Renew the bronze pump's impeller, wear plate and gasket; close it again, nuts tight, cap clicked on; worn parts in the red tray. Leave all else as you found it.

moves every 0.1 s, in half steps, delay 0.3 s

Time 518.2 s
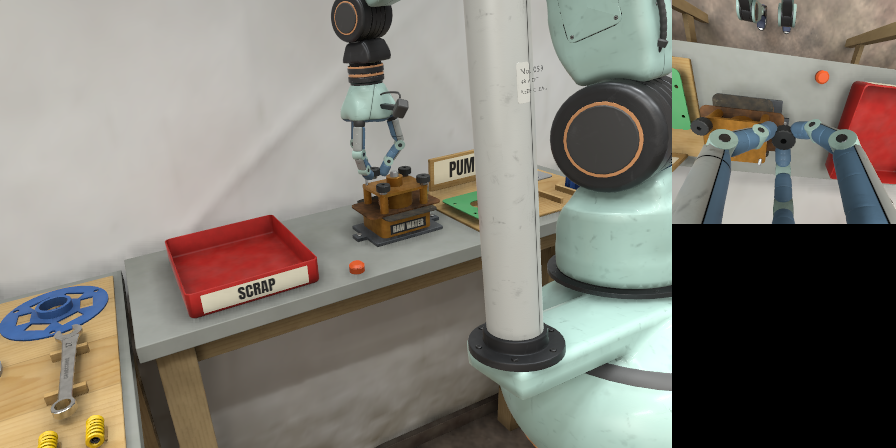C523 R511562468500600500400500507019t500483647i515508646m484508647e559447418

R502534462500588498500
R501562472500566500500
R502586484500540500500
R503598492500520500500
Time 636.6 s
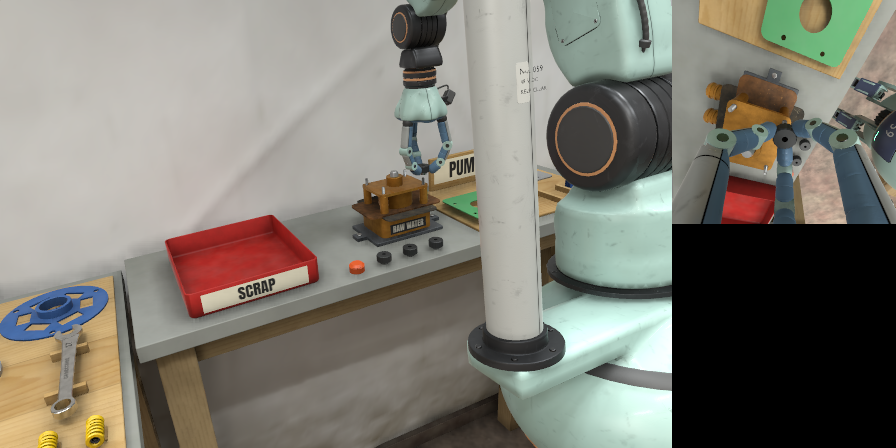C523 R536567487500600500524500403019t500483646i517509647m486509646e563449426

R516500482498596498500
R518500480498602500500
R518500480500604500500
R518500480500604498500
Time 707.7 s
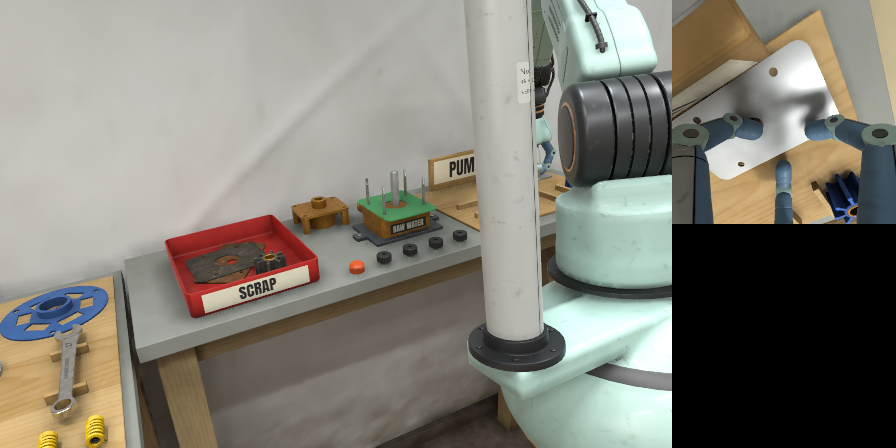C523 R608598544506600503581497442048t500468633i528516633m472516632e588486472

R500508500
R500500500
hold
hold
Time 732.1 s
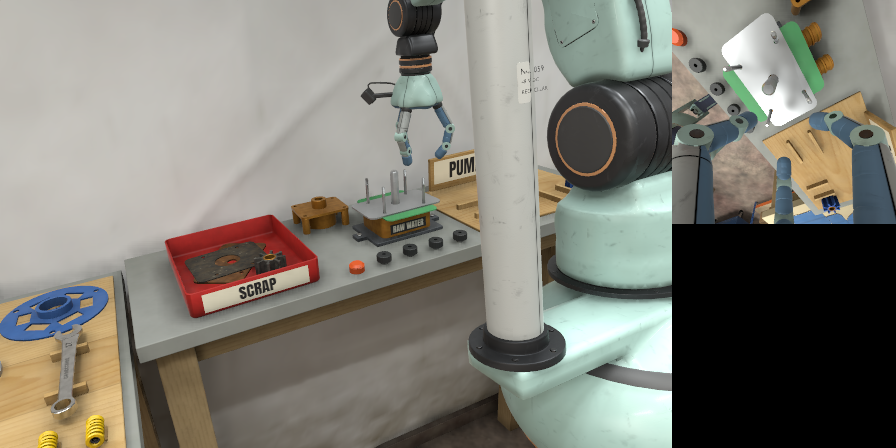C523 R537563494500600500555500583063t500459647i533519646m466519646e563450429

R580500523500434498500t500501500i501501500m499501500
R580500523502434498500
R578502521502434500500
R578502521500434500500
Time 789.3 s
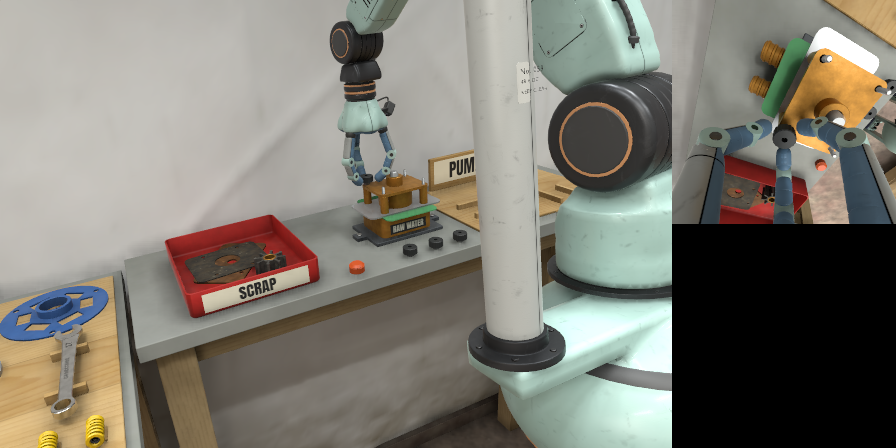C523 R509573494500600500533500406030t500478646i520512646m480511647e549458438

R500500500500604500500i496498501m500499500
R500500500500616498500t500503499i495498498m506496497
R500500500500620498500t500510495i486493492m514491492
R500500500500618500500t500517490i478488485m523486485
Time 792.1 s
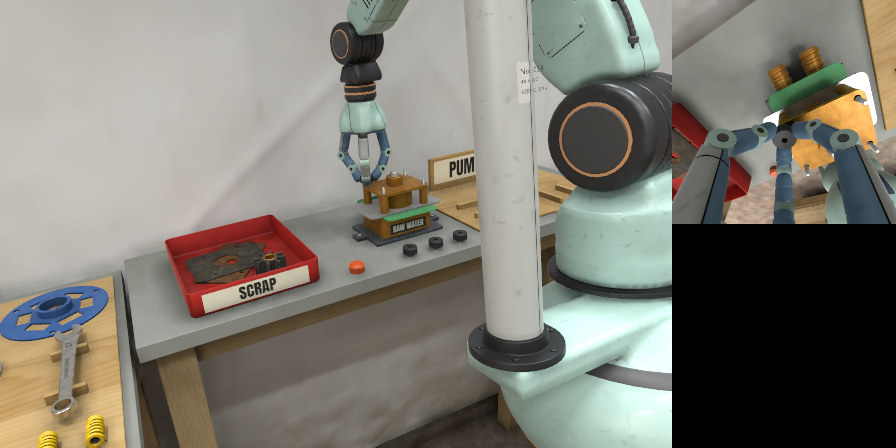C523 R509573494500600499580500440019t500483646i515509645m485509646e549458438

hold
hold
hold
Ri479488487
R500496502
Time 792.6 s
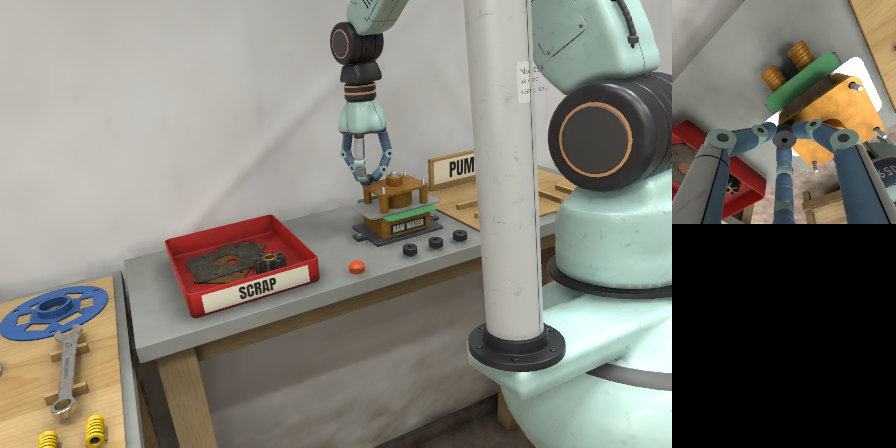C523 R509573494500600499572500431019t500483646i516509645m485509646e549458438

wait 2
R500496500502496500500t500509496i489494494m512493494
R500496500502488500500t500501500i499500500m501500500
R500498502500468500500t500498500i502501500m498501500
R500498502498444500500t500496500i503502500m497502500
R502498500500416500500i503501499
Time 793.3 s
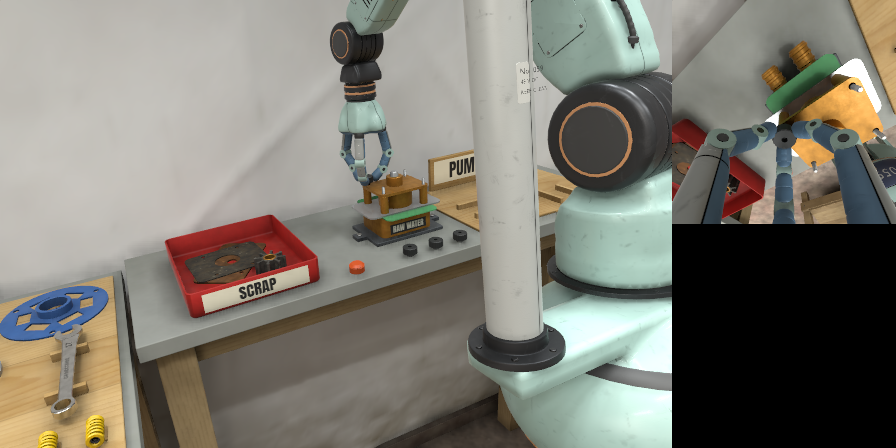C523 R509573494500600500574500433020t500483646i516509646m484509646e549458438

R502500498500392500500
R500500498500382502500i501500500m500501499
R500500500500380502500t500499500i501500501m498501500
R500500500500380502500t500498500i501500501
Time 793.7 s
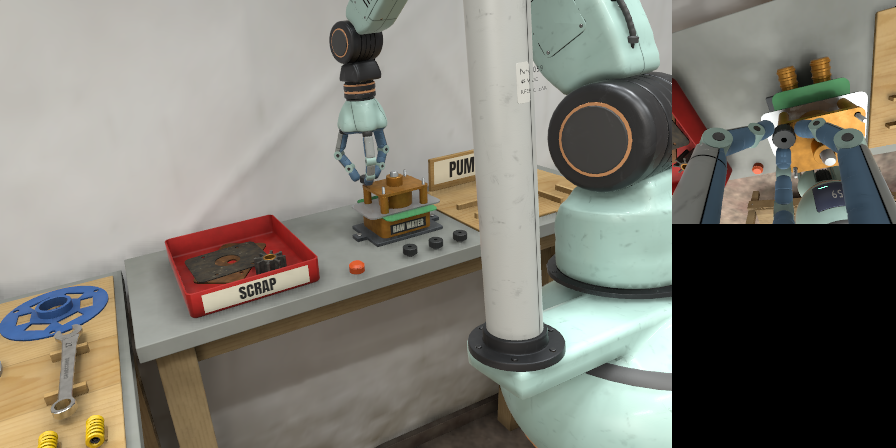C523 R509572494500600500597500477027t500479646i519511646m481511647e549458438

R500500500500380500500
R500500500500380500500i501501500
R500500500498380500500t500499500
R500500500498382502500
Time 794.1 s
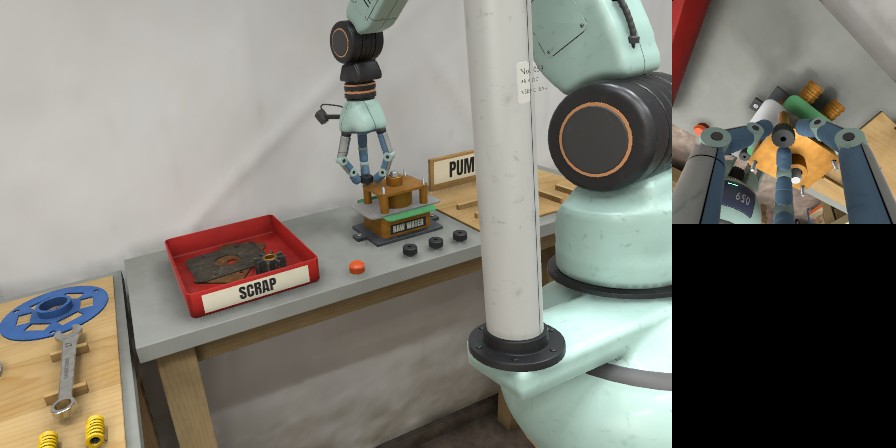C523 R509572494500600500579500561030t500477646i520512646m480512647e549458438

R500500500500380502500t500499501
R500500500500380502500
R500500500500380500500
R500500500500380500500
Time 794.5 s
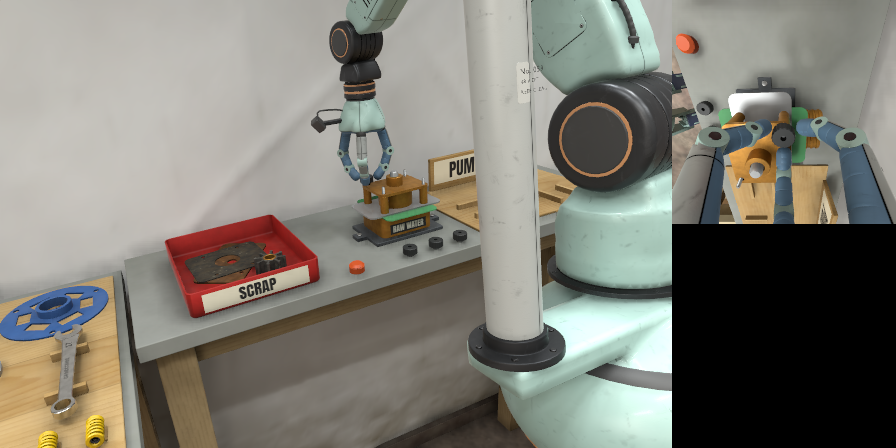C523 R509572494500600500502500600032t500476646i521512646m479512647e549458438

R500500500500380502500
R500500500500380502500
R500500500500380500500
R500500500500380500500
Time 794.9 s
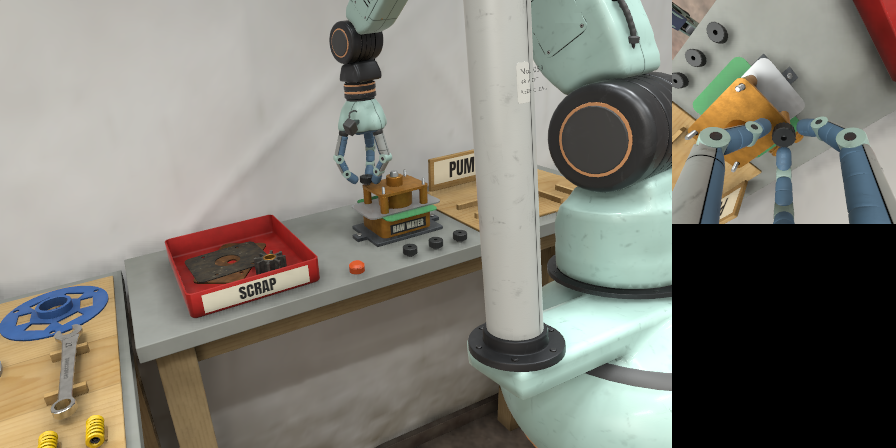C523 R509572494500600500423500564032t500475647i521512646m479512647e549458437

R500500500500380500500
R500500500500380500500
R500500500500382500500
R500500500500382502500
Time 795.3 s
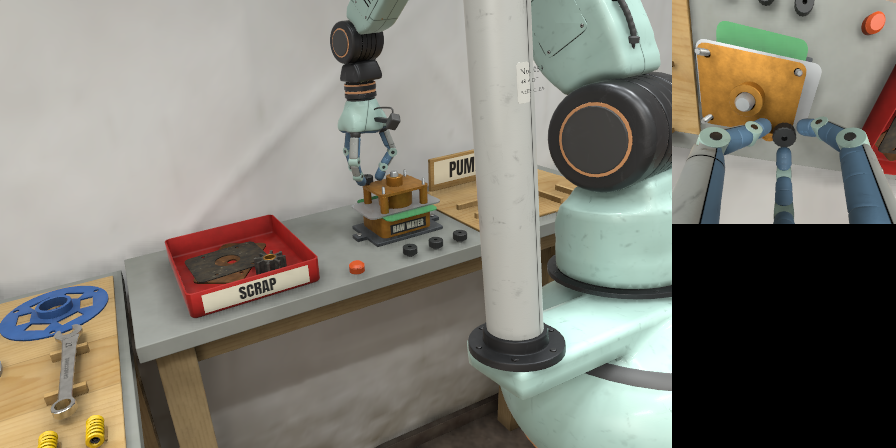C523 R509572494500600500402500479032t500475647i521512646m479512647e549458437

R500500500498380502500
R500500500500382500500
R500500500500384500500
R500500500500410502500
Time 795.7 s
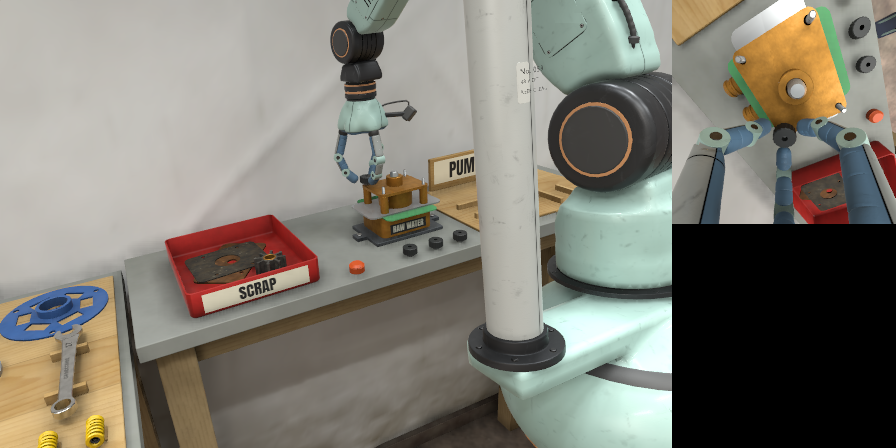C523 R509572494499600500455500411032t500475647i521512646m479512647e549458438

R500500500500442502500
R500500500500470500500
hold
hold
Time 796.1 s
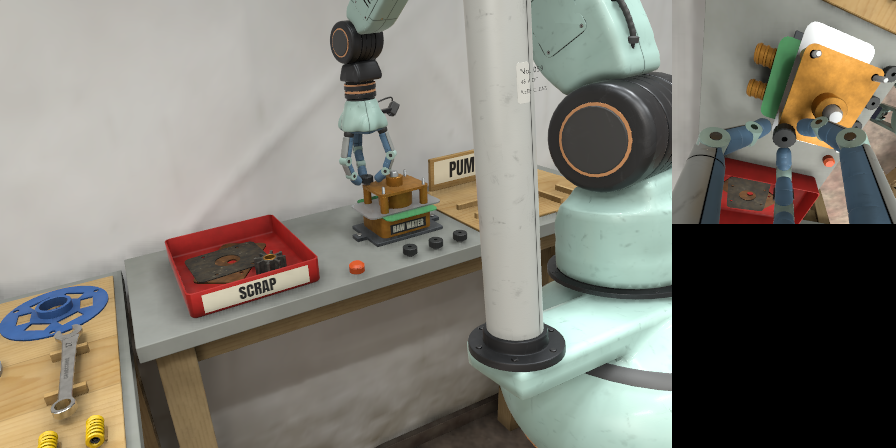C523 R509572494500600500527500404032t500475647i521512646m479512647e549458438

hold
hold
hold
R500502500
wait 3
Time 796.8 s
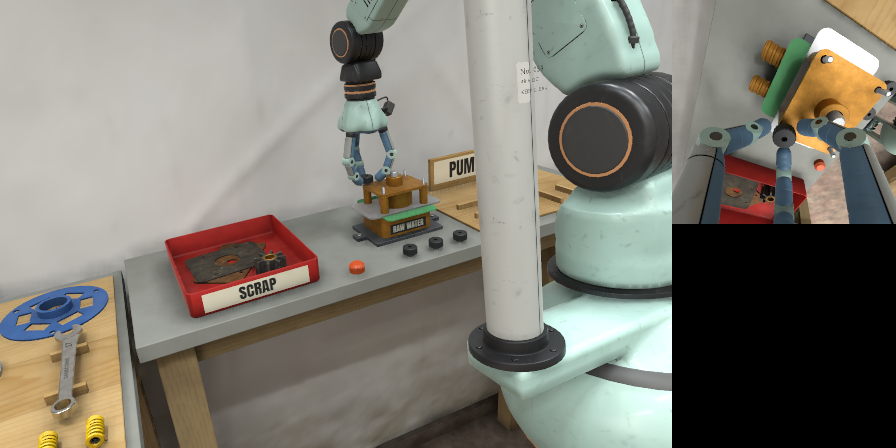C523 R509572494500600500535500406032t500475647i521512646m479512647e549458438

R500500500500502500500t500506500i497498501m504498500
R500500500500506500500
R500500500500522500500t500506500m505498500
R500500500500544500500t500506500i495497500m505497500
R500500500500576500500t500501500i495497500m502499500
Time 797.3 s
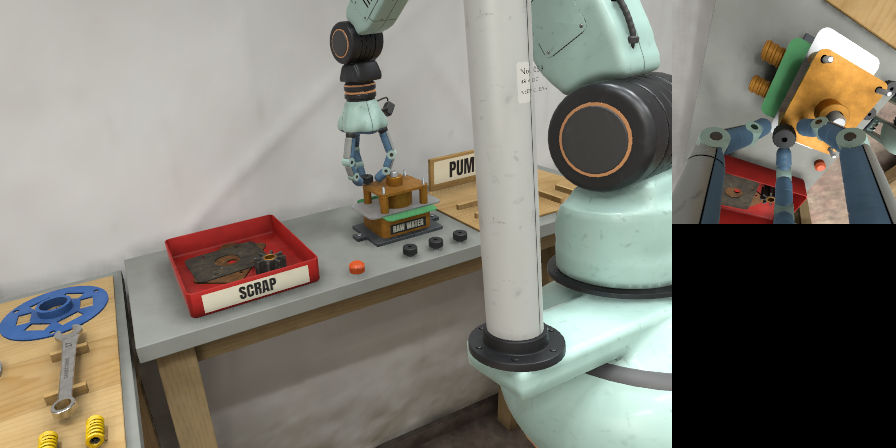C523 R509573494500600500534500406031t500476647i521512646m480512647e549458438

R500500500500604498500i497498499m500499499
R500500500500616498500t500509496i490495495m509493495
R500502500500618498500t500517492i482490489m518488489
R500500500500618498500t500522488i475487484m524485484
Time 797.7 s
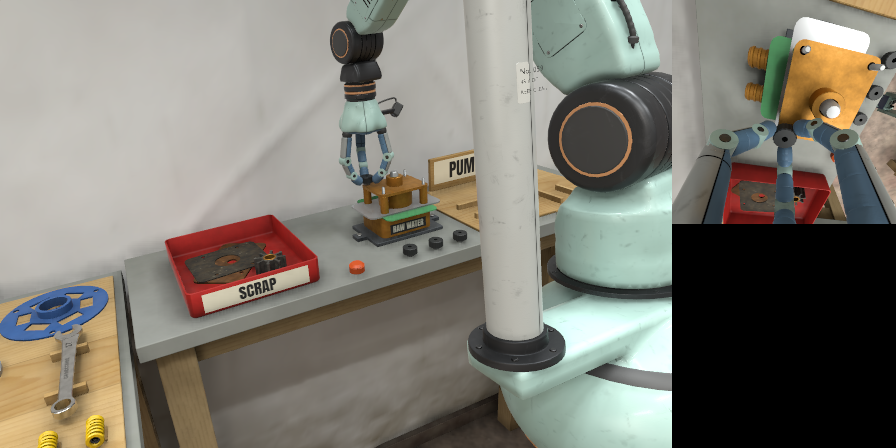C523 R509573494499600500501500400022t500482648i517510648m484510647e549458438

R500500500500620498500
R500500500502620500500t500520489
R500498500502620500500
R498498500500618498500
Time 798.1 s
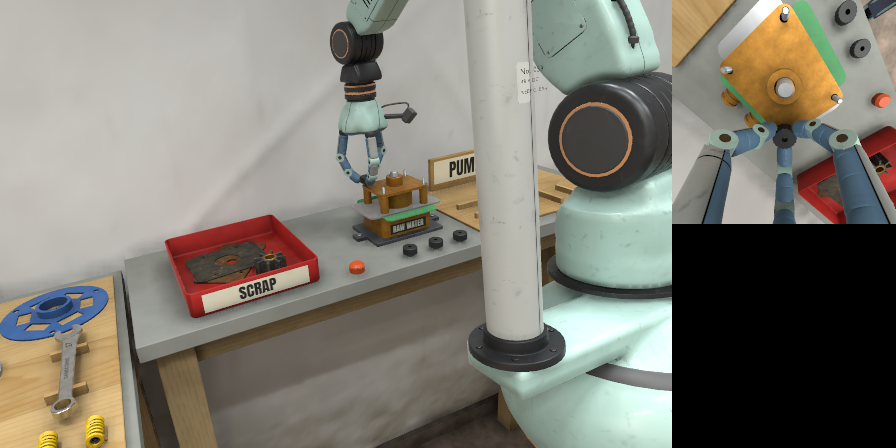C523 R509573494500600500424500435019t500483647i516509647m485510646e549458438

R498500500500620498500
R498498500500620500500
R498498502500620500500
R498500502500620500500
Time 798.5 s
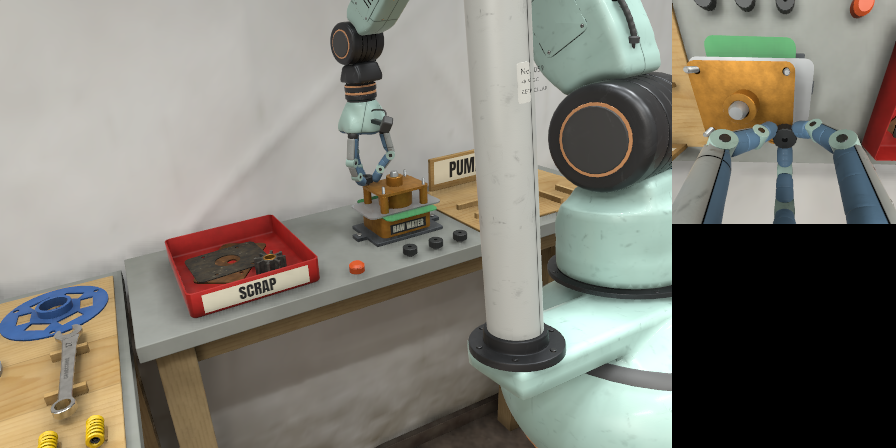C523 R509573494500600500402500519019t500483647i516509646m485510646e549458438

R498498502500620500500
R500498502500620498500
R500500502500620498500
R500498502502618498500
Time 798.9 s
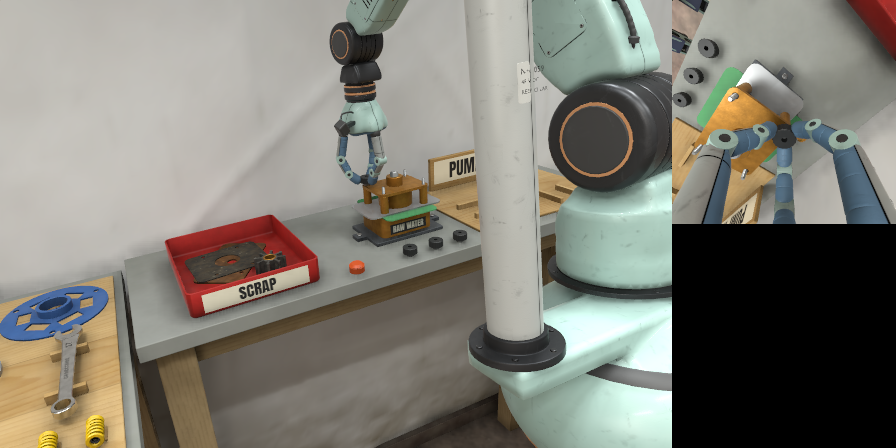C523 R509573494500600500454500589019t500483647i515509646m485509646e549458438

R500498502502620500500
R500498502502620500500
R500498502500622498500
R500500502500620498500
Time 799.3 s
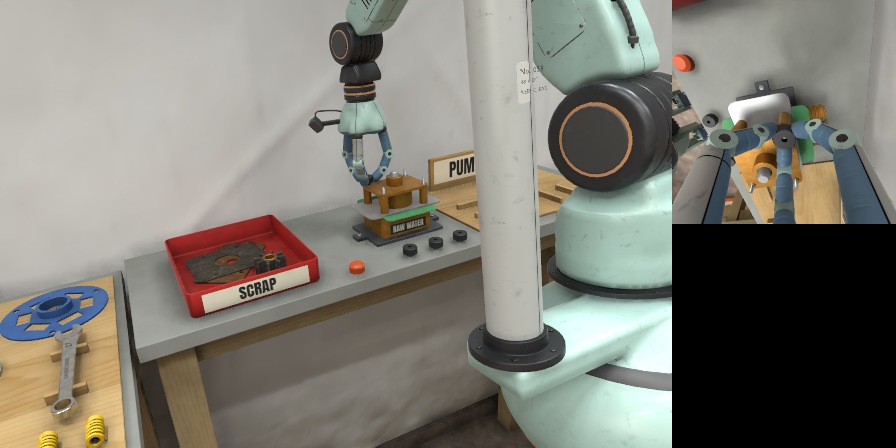C523 R509573494501600500540500592019t500483647i516509646m485509646e549458438

R500500502500620500500m522484486
R502498502500618500500
R502498502500616498500
R502500500500600498500i474494485m519478485
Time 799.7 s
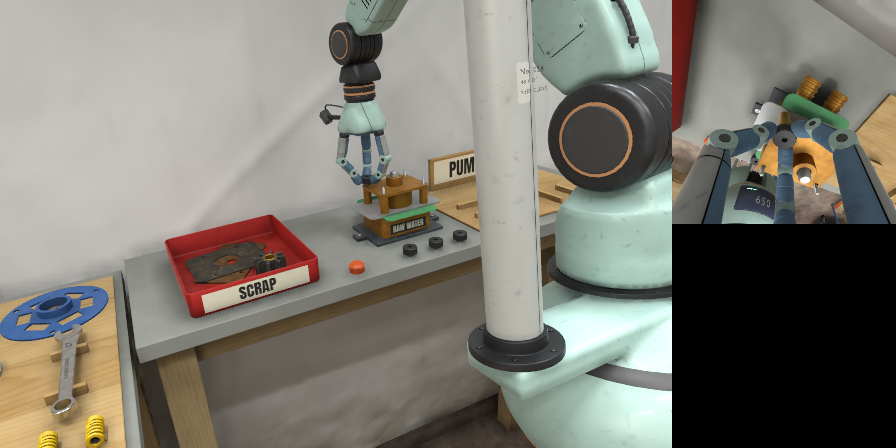C523 R509573494500600500597500525019t500483646i516508646m486511646e549458438

R502500500502578498500i473497486m517476485
R502498500500542498500i471499486m514474486
R502498500500514500500
R500498498500504500500t500520489i473503487m513471485
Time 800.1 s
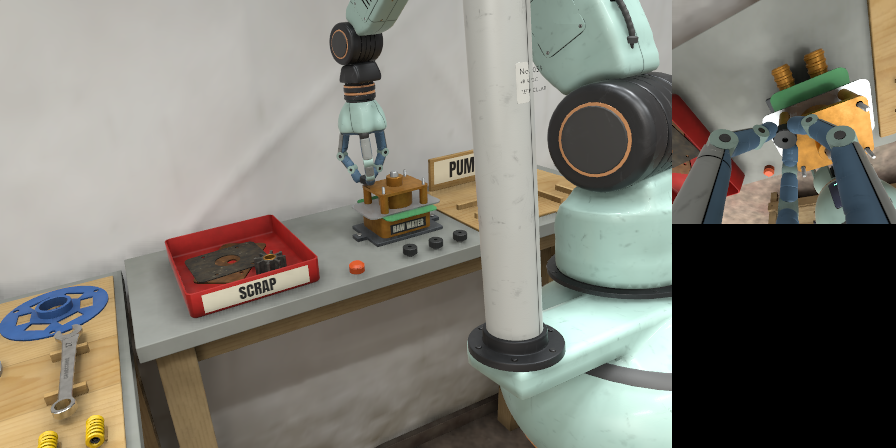C523 R508573494500600499584500446020t500483646i519502646m490515646e549458438

R500500498500500500500
Ri473505488m513469484
Rt501520489i473506488m512468484
hold
